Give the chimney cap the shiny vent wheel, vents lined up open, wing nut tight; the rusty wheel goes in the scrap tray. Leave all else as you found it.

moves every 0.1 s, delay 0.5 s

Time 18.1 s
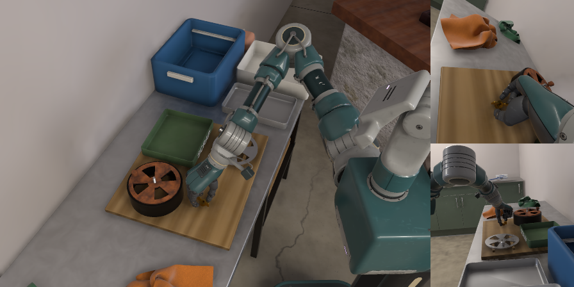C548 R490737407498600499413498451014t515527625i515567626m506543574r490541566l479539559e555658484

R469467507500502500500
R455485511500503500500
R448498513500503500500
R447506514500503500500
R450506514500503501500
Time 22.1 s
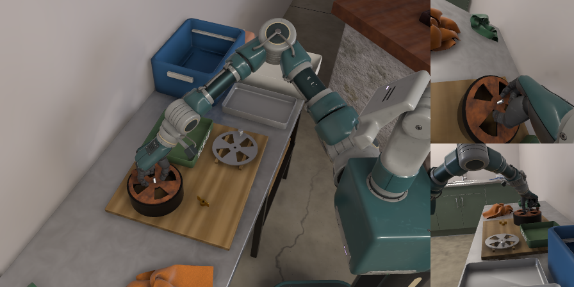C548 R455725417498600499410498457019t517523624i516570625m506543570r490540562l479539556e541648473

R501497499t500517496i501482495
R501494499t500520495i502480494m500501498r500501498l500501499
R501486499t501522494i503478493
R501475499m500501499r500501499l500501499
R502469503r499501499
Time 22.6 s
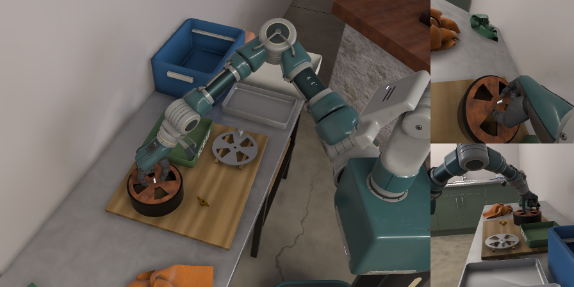C548 R455725417498600499410498457019t516523624i516570625m506543565r490541558l479540552e541648473

R504469511l500501500
R507478525
R510489539
R513499550
R514502554
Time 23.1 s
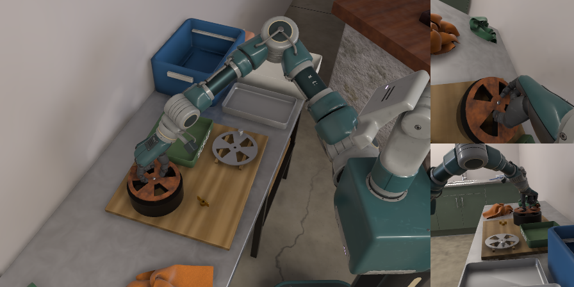C548 R455718418498600499410498457020t516523624i516570625m506545563r490542556l478541551e543646474

R515502554
R514501553
R514501553
R514503554
R513510549
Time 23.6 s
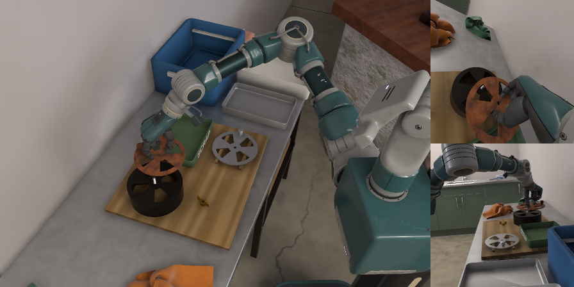C548 R460713438498600499410498457020t516523624i516570625m506545563r489543556l478542551e556655483

R511521540
R508527526
R504525512
R502516503
R502507499
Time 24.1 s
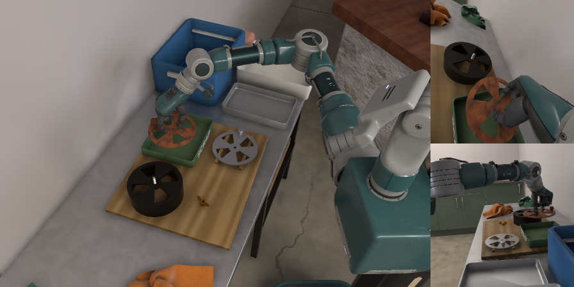C548 R466716465497600499410497457020t516523624i516570625m506545563r489543556l478542551e569668490

hold
hold
hold
hold
R499506498499500500500t503522494i502478494
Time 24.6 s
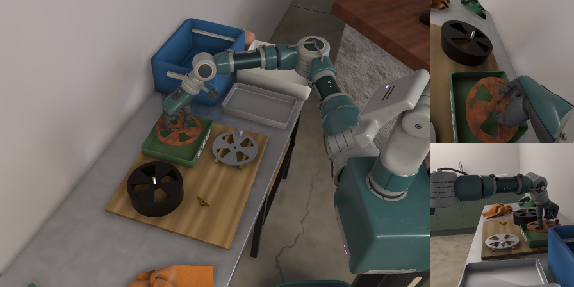C548 R468726472498600499410498457020t516523624i516570625m506545563r489543556l478542551e571673490

R498515498498500499500
R499521498496500498500
R500519499496500498500
R501513500496500498500
R501507500t501517496i502484496
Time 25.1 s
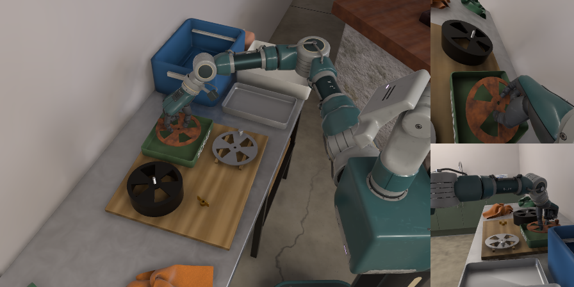C548 R467727472498600499410497457020t516523624i516570625m506545563r489543556l478542551e571672490

Rt500506499i500494499
R502499498t500499500i500501500
Rt500499500i500501500
Rt500498500i500501500
Rt500496500i500504500m500499503r500499502l500499501
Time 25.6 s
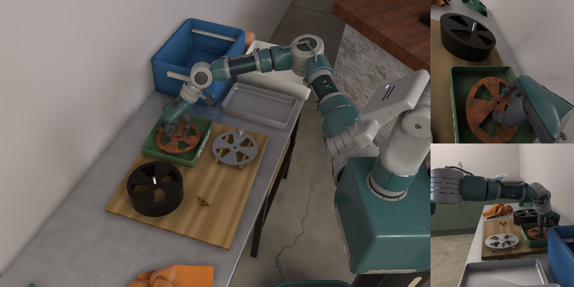C548 R467736472501600493410498457020t517523624i515570626m506545563r489543556l478542551e567671490

Rt499497500m500500506r501497503l501498505
Rm500500506r500498506l500499503
Rt499500500m500500506r500499504l501499505
Rt499500500m500499505l501499504
Rm500499504r500500502
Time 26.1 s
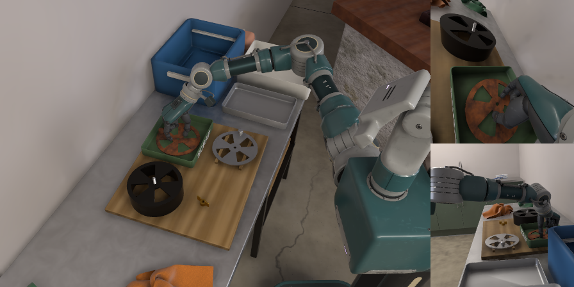C548 R467736472501600493410498457024t517520625i515573626m506544564r489542556l478542551e567671490

Rr500500502l500500502
Rr500500502
Rr500500502
Rr500500502
hold
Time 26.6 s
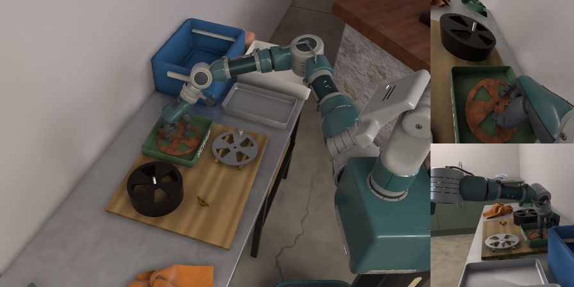C548 R467736472501600493410498457026t515518624i515576626m506543573r490540562l479539558e567671490

R501492499t500496500i500504500
R501481499502500501500e504503501
R504470497504500502500
R511465496505500503500
R523470493
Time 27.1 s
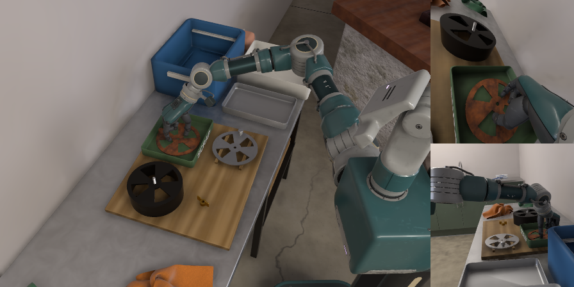C548 R467736472501600493410498457026t515518624i515576626m506543574r490540565l478540559e567671490

R537485490502500501500
R547498488e539555500
R552504486e540558494
R555505486e541553489
R555505485e541549485
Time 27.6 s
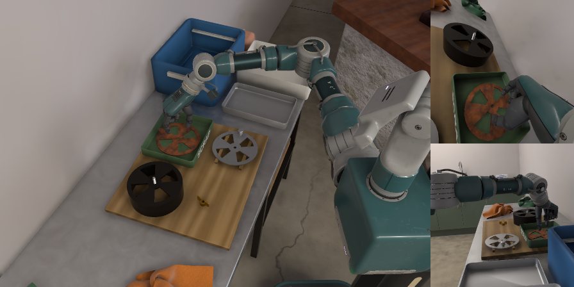C548 R471723471498600498410497457032t515515624i515580626m506543574r490540566l478540559e574676491

R554505486e539542482
R551505487e537536480
R544505489
R533504491
R520502494
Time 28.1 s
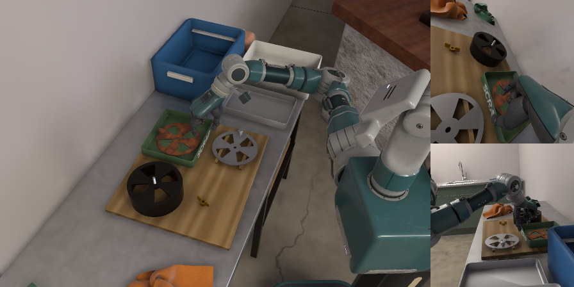C548 R495724465497600499410497457032t515515624i515580626m506543574r490540566l478540559e594704488

R509501496
hold
hold
hold
hold
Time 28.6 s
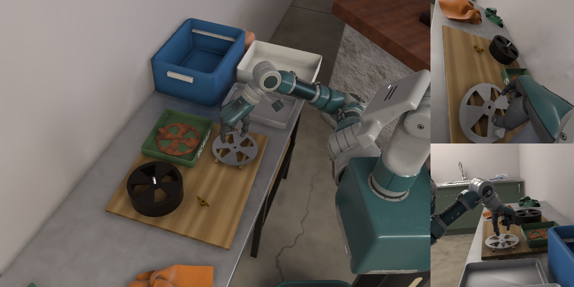C548 R514726460497600499410497457032t515515624i515580626m506543574r490540566l478540559e608717479

R501509500
R501519501
R501524501
R501522500
R500515500
